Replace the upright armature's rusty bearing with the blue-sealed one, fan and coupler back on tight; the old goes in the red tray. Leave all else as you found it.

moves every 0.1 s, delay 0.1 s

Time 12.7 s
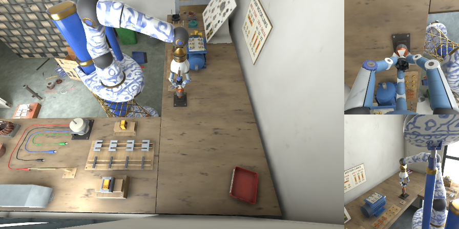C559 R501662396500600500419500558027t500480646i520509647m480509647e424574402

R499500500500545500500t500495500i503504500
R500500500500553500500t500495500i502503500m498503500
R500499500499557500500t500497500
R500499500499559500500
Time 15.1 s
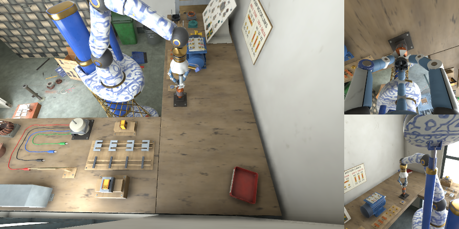C559 R501662396499600500415500448037t500474646i523513647m477513647e430571423

R500500500500521500500
R499500499500507500500
R500500500
hold
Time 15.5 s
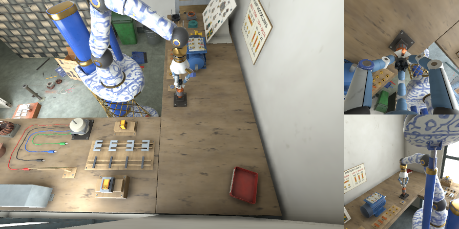C559 R501662396499600500401500483037t500474646i523513647m477513647e430571423

Rt500502501i497499500m503498500
R500499500500499500500t500504501i495498500m505497500
R500499500500498500500t500504500
R500500500500497500500t500506500i496497500m505497500
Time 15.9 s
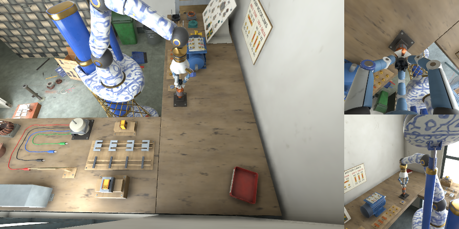C559 R501662396499600500402499482031t500476647i520512647m480511647e430571423

R500500500500494500500t500506500i496497500m501500500
R500500500500482500500t500505500i496497500
R500500500500468500500t500503498i496497498m506497497
R499500500500457500500t500507496i490494495m513493494
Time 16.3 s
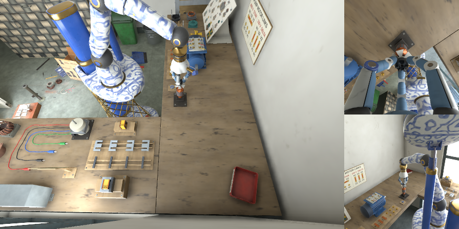C559 R501662396500600500408499462026t500480648i517511647m480511647e430571423

R499500500501450500500t500512494i486491491m518490491
R500500500501447500500t500514494i484490491m518490491
R500499500501446500500
R499499500500446500500t500513494i485491492
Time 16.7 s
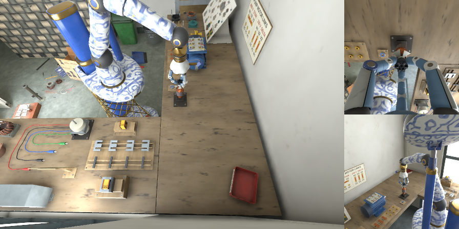C559 R501662396500600500459500409023t500480647i516510646m482510646e429571420

R499499500500445500500
R499499500501446500500
R500499500501446500500
R500499500500447500500
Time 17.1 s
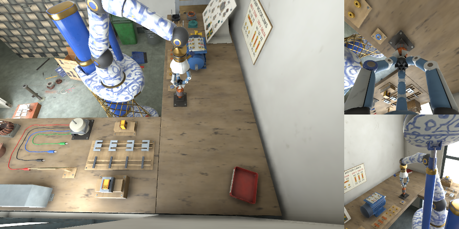C559 R501662396500600500540500408023t500480646i517510646m483510646e428571418

R499499499500446500500
R499499499501446500500
R500499499501446500500
R500499499500446500500
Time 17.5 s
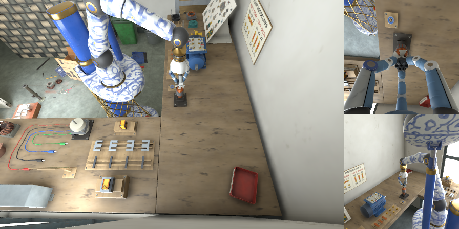C559 R501662397500600500594500467023t500480646i517510646m483510646e427571415

R500499500500446500500m516489492
R500499499500447500500
R500499499500446500500
R500499499500446500500
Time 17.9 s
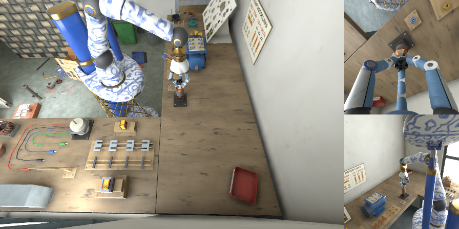C559 R501662397500600500588500547023t500480647i517510646m483510647e426572413

R500499499500446500500
R500499500500446501500
R500499499500446501500
R500499499501446500500
